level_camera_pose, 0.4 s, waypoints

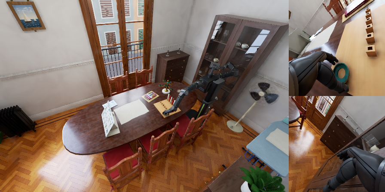R 1538 1153 2125, 0 100 0, -52 0 85, 81, tips 13 -10 103, 18 89 104, 3 90 105, -11 90 102, -24 88 86. L 385 1472 1247, 0 100 0, 95 0 -30, 68, tips 13 1 104, 20 -80 106, 5 -80 105, -8 -34 55, -18 -33 50. Base. Camera 1497, 2 66 75, 100 -3 0
R884788781500600500448500585081t500500500i500500500m500500500r500500500l500500500 L596868562500600500595500470068t500500500i500500500m500500500r500500500l500500500 B500500500

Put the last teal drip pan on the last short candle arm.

L596868562499600500595500470059t500495500i500504500m500505500l499500499
